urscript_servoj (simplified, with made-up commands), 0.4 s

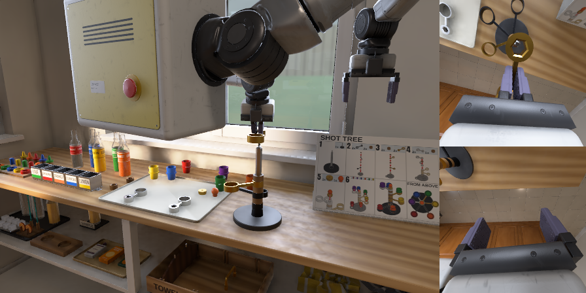R joints -21 125 15 124 114 -65 20, 398 -364 1238, 0 0 -100, 34 -94 0, 94. L joints 85 3 -94 115 73 -98 133, 363 -72 1119, 22 9 -97, 37 -93 0, 7. Torso joints 561. Base. Camera -432 -508 1294, 78 58 -23, 59 -81 0
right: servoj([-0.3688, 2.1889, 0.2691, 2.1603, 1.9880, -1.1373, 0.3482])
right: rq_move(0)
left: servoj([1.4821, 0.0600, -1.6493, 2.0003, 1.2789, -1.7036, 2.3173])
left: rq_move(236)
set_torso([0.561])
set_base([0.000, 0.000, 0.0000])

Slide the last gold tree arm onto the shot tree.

left: servoj([1.4578, 0.0627, -1.6753, 1.9928, 1.2441, -1.6861, 2.3130])
left: rq_move(255)
set_base([0.000, 0.000, 0.0001])
